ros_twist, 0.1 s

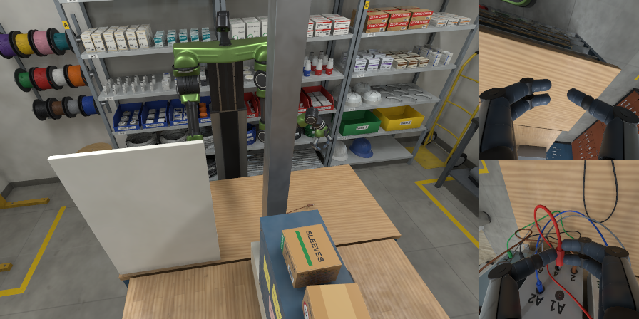R 626 -348 194, 13 -26 -96, -10 96 -27, 5, tips 0 -11 128, 12 11 130, -12 12 130. L 303 521 152, 22 4 -97, -17 98 0, 22, tips 0 20 130, 12 -19 131, -12 -19 130. Base. Camera 1507 -108 1113, -78 8 -63, 13 99 -3

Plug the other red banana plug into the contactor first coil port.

right_twist: {linear: {x: -0.108, y: 0.001, z: 0.016}, angular: {x: 0.00, y: 0.00, z: 0.00}}
right_gripper: {position: 0.000}
right_thumb: {thumb_x: 0.000, thumb_y: 0.000, thumb_z: 0.000}
right_index: {index_x: 0.000, index_y: 0.000, index_z: 0.000}
right_middle: {middle_x: 0.000, middle_y: 0.000, middle_z: 0.000}
left_twist: {linear: {x: 0.000, y: 0.000, z: 0.000}, angular: {x: 0.00, y: 0.00, z: 0.00}}
left_gripper: {position: 0.022}
left_thumb: {thumb_x: 0.000, thumb_y: 0.000, thumb_z: 0.000}
left_index: {index_x: 0.000, index_y: 0.000, index_z: 0.000}
left_middle: {middle_x: 0.000, middle_y: 0.000, middle_z: 0.000}
cmd_vel: {linear: {x: 0.000, y: 0.000}, angular: {z: 0.00}}
